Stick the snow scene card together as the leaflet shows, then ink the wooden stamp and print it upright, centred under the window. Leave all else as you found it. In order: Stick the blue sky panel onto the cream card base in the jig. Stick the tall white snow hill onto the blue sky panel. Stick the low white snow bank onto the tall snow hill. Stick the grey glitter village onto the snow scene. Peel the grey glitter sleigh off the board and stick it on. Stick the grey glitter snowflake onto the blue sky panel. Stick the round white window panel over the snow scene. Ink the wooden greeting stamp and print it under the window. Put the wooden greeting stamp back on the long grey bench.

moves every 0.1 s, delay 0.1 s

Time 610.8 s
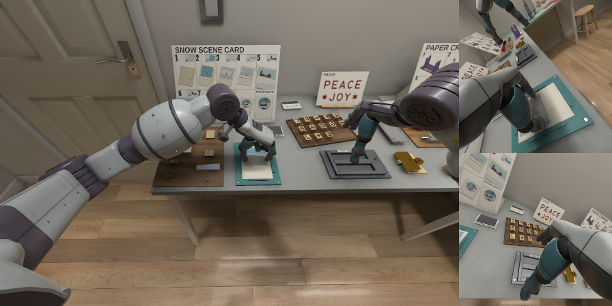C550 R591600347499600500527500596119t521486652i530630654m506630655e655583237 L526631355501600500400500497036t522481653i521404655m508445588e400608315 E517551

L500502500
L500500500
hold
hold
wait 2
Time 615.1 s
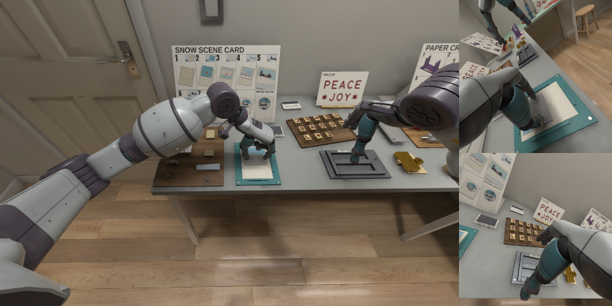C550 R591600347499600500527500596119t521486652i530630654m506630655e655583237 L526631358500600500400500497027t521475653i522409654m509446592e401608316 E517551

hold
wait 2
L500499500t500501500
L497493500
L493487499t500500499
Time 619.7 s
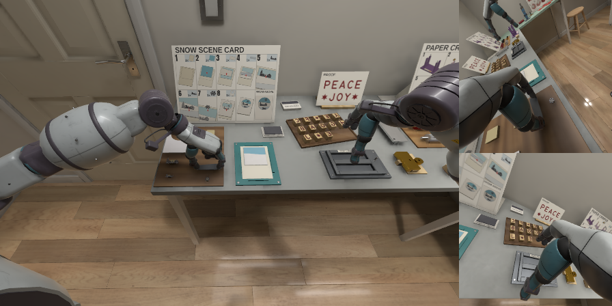C550 R591600347499600500527500596119t521486652i530630654m506630655e655583237 L483629345500600500400500497035t521480654i521403655m509446588e360591293 E517551

hold
hold
L500499500
L501497501
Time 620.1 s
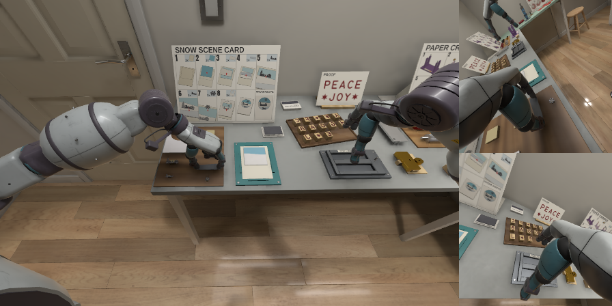C550 R591600347499600500527500596119t521486652i530630654m506630655e655583237 L483629345500600500400500497035t521480654i521403655m509446586e360591293 E517551

L504491501
L511486502
L524487504i501502500m500500501
L536492506
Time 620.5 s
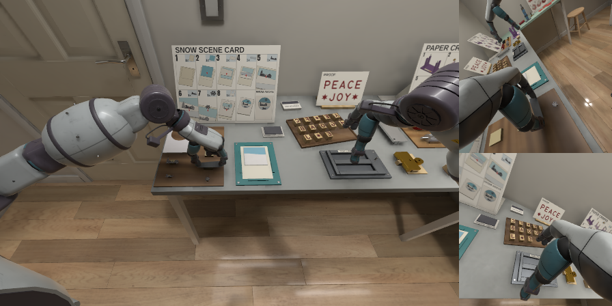C550 R592600347499600500527500596119t521486652i530630654m506630655e655583237 L486625346500600500400500497035t521481654i521404655m509446586e362591295 E517551

L547497507
L554499508
L557500508
L555500508501500500500
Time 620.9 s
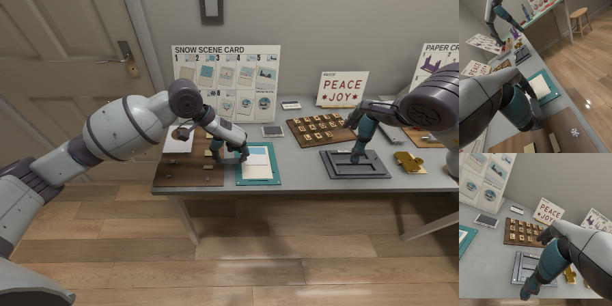C550 R591600347499600500527500596119t521486652i530630654m506630655e655583237 L505624349500600499400499497035t521480654i522404655m509446587e378600306 E517551

L548502507
L540506506
L527510504
L515512502
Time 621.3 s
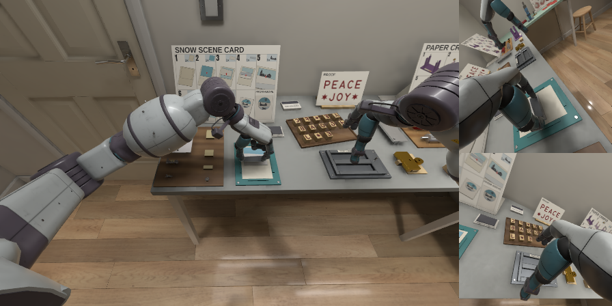C550 R591600347499600500527500596119t521486652i530630654m506630655e654583237 L524626352499600499400499497035t521480654i522404655m509446587e399607316 E517551

L505509501
hold
L500500500
hold
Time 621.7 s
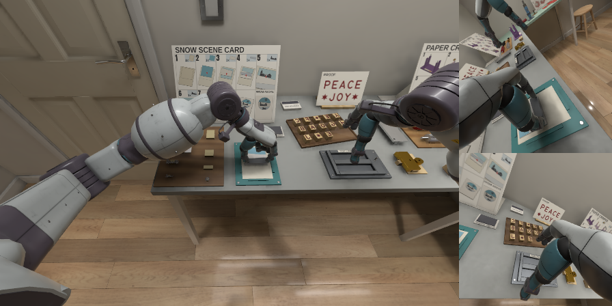C550 R591600347499600500527500596119t521486652i530630654m506630655e655583237 L526628353499600500400499497035t521480654i522404655m509446587e401608316 E517551

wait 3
L500501500
L501503500
L501504500500499500500
L501504500
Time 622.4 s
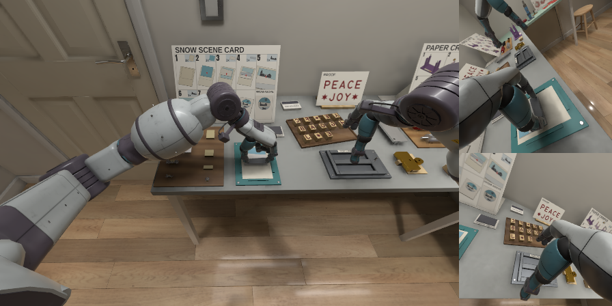C550 R591600347499600500527500596119t521486652i530630654m506630655e655583237 L526629353500600500400500497035t521480654i522404655m509446587e401609315 E517551

L500503500
L500503500
hold
L500502500
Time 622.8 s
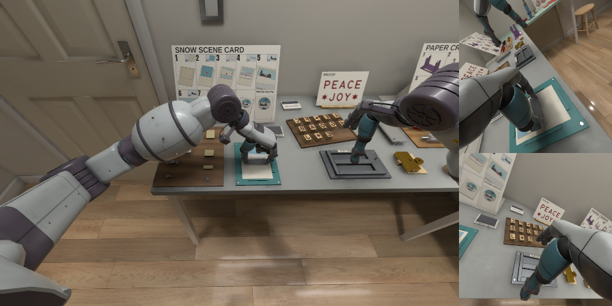C550 R591600347499600500527500596119t521486652i530630654m506630655e655583237 L526630353500600500400500496035t521480654i522404655m509446587e401609315 E517551

hold
L500502500
L500502500
hold
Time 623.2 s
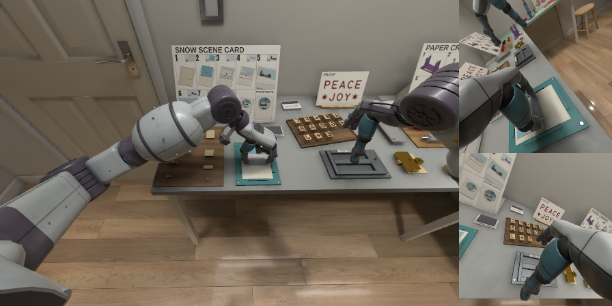C550 R591600347499600500527500596119t521486652i530630654m506630655e655583237 L526631353500600500400500496035t521480654i522404655m509446587e401609315 E517551

L500500500
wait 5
Lt501499500i500501500m500500501
Lt501501500i500499500m500500503
Lt500504500i499496500m500500505
Lt500505500i499495500m500500505
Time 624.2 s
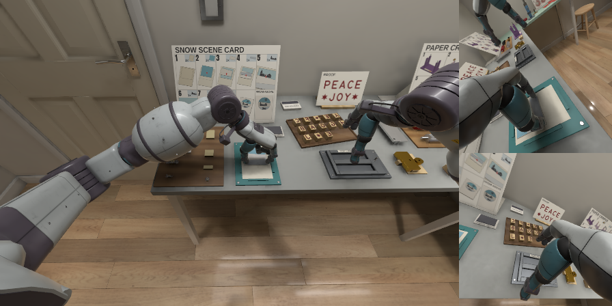C550 R591600347499600500527500596119t521486652i530630654m506630655e655583237 L526631353500600500400500496035t521481654i522403655m509446588e401609315 E517551

hold
hold
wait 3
L500499500
L500498500
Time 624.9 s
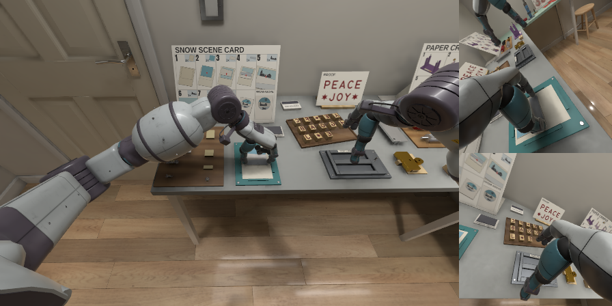C550 R591600347499600500527500596119t521486652i530630654m506630655e655583237 L526631353500600500400500496042t521485654i521399655m509446593e401609315 E517551

L500496500
L500497501t500495500i500503500
L500498503t500494500i500507500
L500500505i501510500
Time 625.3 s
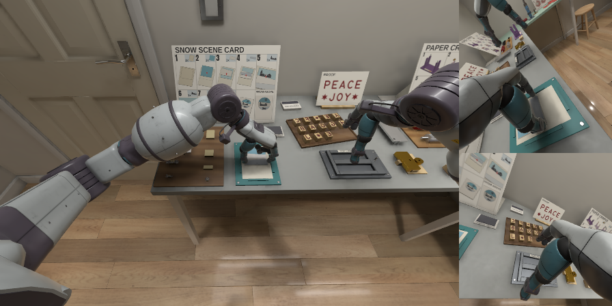C550 R591600347499600500527500596119t521486652i530630654m506630655e655583237 L526630353500600500400500496040t521483654i521400655m509446593e401609315 E517551

L500500506t500496500i500505500
L500500505t500496500i500504500
Li500502500
Lt501499499i501504499
